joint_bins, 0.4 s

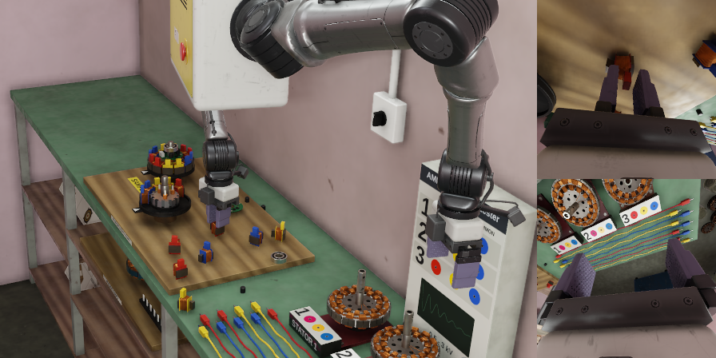R joints -43 121 -12 126 72 -30 56, 301 -447 1135, 0 0 -100, 0 -100 0, 94. L joints 4 59 -93 112 2 -52 -59, 51 303 864, 0 0 -100, 51 -86 0, 22. Torso joints 620. Base. Camera -350 -1648 1893, 24 88 -42, 97 -24 4

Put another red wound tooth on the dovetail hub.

128 128 128 128 128 128 128 255 128 128 128 128 128 128 128 1 128 128 128 128
